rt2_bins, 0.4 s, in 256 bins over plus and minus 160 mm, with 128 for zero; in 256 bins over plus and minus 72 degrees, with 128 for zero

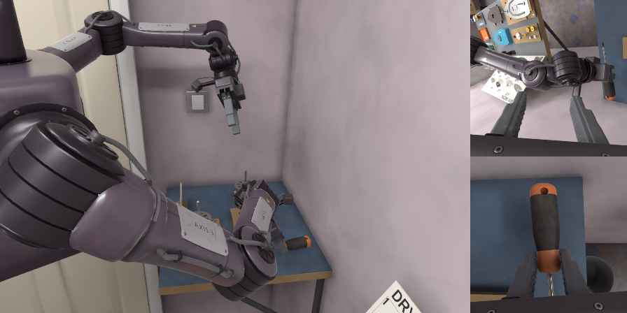R 615 -17 65, 47 -17 -87, -39 -92 -3, 26. L 542 128 407, -27 -66 -70, 60 46 -66, 50. Base. Camera 48 -554 707, 54 73 -42, 81 -59 1

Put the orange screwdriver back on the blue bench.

0 133 126 95 126 130 120 255 128 128 128 128 128 128 139 128 128 128
